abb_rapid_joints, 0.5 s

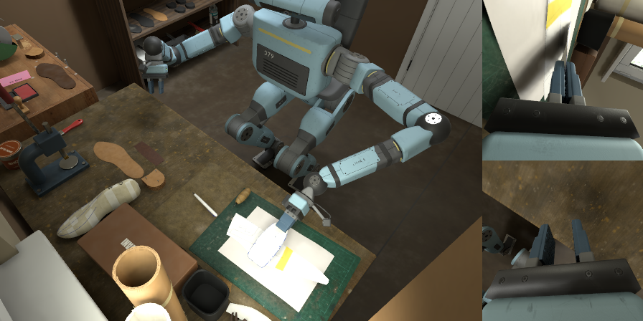R joints 53 41 -29 110 -112 98 4, 612 -272 125, 38 35 -86, 67 -74 0, 28. L joints 108 67 -125 102 17 -30 -1, 712 485 51, 92 1 -40, 40 0 92, 2. Torso joints 54. Camera 1179 749 985, -47 -45 -76, -69 73 0
T_ROB_R: MoveAbsJ [52.8,40.5,-29.2,110.0,-111.9,98.4,4.0], vmax, fine, tool0;
T_ROB_R: g_MoveTo 28.0;
T_ROB_L: MoveAbsJ [108.0,67.2,-125.3,101.9,16.8,-30.4,-1.5], vmax, fine, tool0;
T_ROB_L: g_MoveTo 1.7;
Set_torso [54.2];

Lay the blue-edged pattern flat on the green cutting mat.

T_ROB_R: MoveAbsJ [52.7,40.6,-29.1,110.0,-111.9,98.4,4.0], vmax, fine, tool0;
T_ROB_L: MoveAbsJ [107.2,66.8,-124.7,101.1,20.5,-30.9,-4.5], vmax, fine, tool0;
T_ROB_L: g_MoveTo 32.7;
